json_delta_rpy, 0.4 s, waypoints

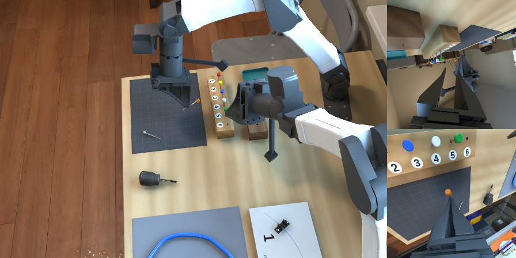R 467 -206 67, 6 40 -92, -21 90 38, 2. L 348 -150 97, 69 -58 -44, 73 56 39, 25. Camera 364 576 1045, 7 -58 -81, -100 -4 -5

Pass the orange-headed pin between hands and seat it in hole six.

{"right": {"position": {"x": -25.6, "y": 23.2, "z": 11.4}, "rotation": {"roll": 2.0, "pitch": 11.4, "yaw": -9.5}, "grip": 0.00}, "left": {"position": {"x": -1.2, "y": 8.5, "z": 5.0}, "rotation": {"roll": 0.8, "pitch": -10.2, "yaw": 2.6}}}
